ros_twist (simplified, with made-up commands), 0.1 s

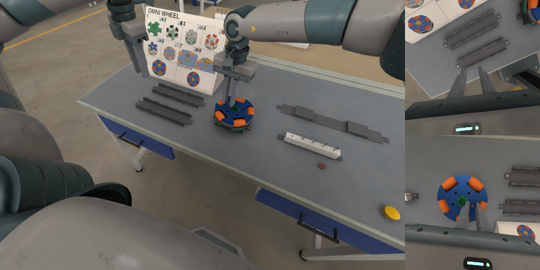R 600 166 95, 0 0 -100, 10 99 0, 18. L 510 475 183, 0 0 -100, -30 -95 0, 35. Base. Camera 122 37 525, 54 27 -80, 45 -89 0

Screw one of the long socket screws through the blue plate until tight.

right_twist: {linear: {x: 0.000, y: 0.000, z: 0.000}, angular: {x: 0.03, y: 0.01, z: 2.08}}
right_gripper: {position: 0.018}
left_twist: {linear: {x: 0.000, y: 0.000, z: 0.000}, angular: {x: 0.00, y: 0.00, z: 0.00}}
left_gripper: {position: 0.035}
cmd_vel: {linear: {x: 0.000, y: 0.000}, angular: {z: 0.00}}
